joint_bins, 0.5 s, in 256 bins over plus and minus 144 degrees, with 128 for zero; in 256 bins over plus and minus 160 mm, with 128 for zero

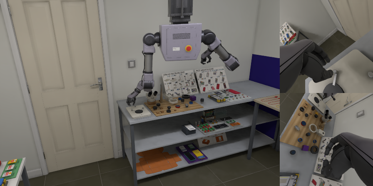R joints 11 44 126 66 -95 -60, 458 -353 1213, 34 -25 -91, 11 97 -23, 4, tips 15 33 108, 22 60 109, 5 44 74, -11 40 66, -27 38 59. L joints -8 4 78 -33 -85 113, 297 410 872, -3 2 -100, 27 -96 -3, 22, tips 15 -28 124, 22 -66 125, 5 -66 126, -11 -40 66, -27 -38 60. Torso joints 762. Base. Camera -1583 278 1639, 94 2 -33, 1 -100 -5

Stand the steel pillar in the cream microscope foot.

127 129 128 128 129 128 11 128 128 128 128 128 128 128 128 128 128 128 128 128 128 128 128 128 128 128 128 128 59 128 128 128 128 128 128 128 128 128 128 128 128 128 128 128 128 120 124 127
